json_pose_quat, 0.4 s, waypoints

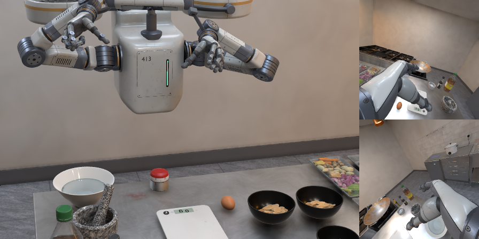R 386 -267 1348, 82 33 -48, 38 -92 2, 96, tips 15 -11 123, 23 103 125, 6 104 125, -10 40 66, -21 39 60. L 444 59 1278, 54 -68 -50, -84 -47 -27, 96, tips 15 12 123, 21 -106 124, 4 -106 125, -13 -107 122, -28 -104 102. Camera 2153 -455 1815, -89 24 -38, 25 97 2
{"right": {"position": [0.386, -0.267, 1.348], "rotation": [0.090, -0.842, -0.174, -0.503], "gripper": 0.096, "thumb": [0.015, -0.011, 0.123], "index": [0.023, 0.103, 0.125], "middle": [0.006, 0.104, 0.125], "ring": [-0.010, 0.040, 0.066], "little": [-0.021, 0.039, 0.060]}, "left": {"position": [0.444, 0.059, 1.278], "rotation": [0.143, 0.710, -0.496, 0.479], "gripper": 0.096, "thumb": [0.015, 0.012, 0.123], "index": [0.021, -0.106, 0.124], "middle": [0.004, -0.106, 0.125], "ring": [-0.013, -0.107, 0.122], "little": [-0.028, -0.104, 0.102]}}

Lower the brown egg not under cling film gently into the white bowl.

{"right": {"position": [0.409, -0.247, 1.320], "rotation": [0.254, -0.828, -0.090, -0.493], "gripper": 0.070, "thumb": [0.015, 0.005, 0.125], "index": [0.023, 0.091, 0.125], "middle": [0.006, 0.092, 0.125], "little": [-0.021, 0.039, 0.059]}}
